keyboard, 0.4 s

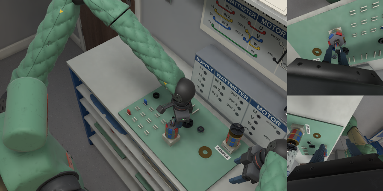R 310 1035 493, -42 89 17, -38 0 -93, 68. L 136 1110 742, -1 100 0, -15 0 99, 18. Camera 1246, 0 78 62, 100 0 0

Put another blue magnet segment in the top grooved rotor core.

L> f1 z10
